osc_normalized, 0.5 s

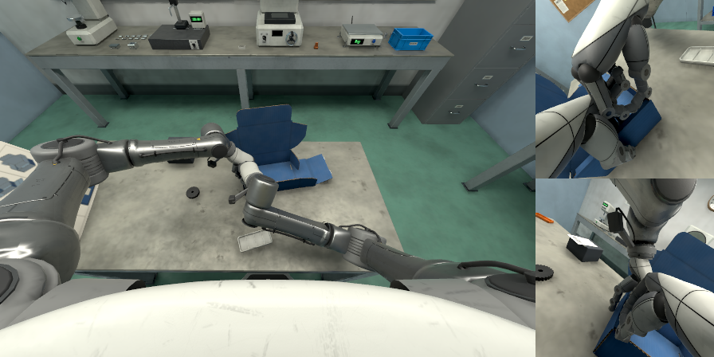R 513 91 81, 23 15 -96, 92 28 26, 0, tips 19 45 120, 20 54 122, 7 49 67, -11 46 60. L 561 103 37, 0 12 -99, 1 99 12, 20, tips 15 -32 134, 26 -69 135, 7 -67 134, -11 -46 61. Base. Head 0 56. Camera 121 0 676, 56 0 -83, 0 -100 0

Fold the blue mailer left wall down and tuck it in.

[0.000, 0.000, 0.000, 0.000, 0.000, 0.000, 1.00, 0.000, 0.000, 0.000, 0.000, 0.000, 0.000, 0.000, 0.000, 0.000, 0.000, 0.000, 0.000, 0.000, 0.000, 0.000, 0.000, 0.000, 0.000, 0.43, 0.000, 0.000, 0.000, 0.000, -0.008, 0.003, 0.000, -0.011, 0.004, 0.000, 0.006, 0.065, 0.000, 0.000, 0.000, 0.000, 0.000]
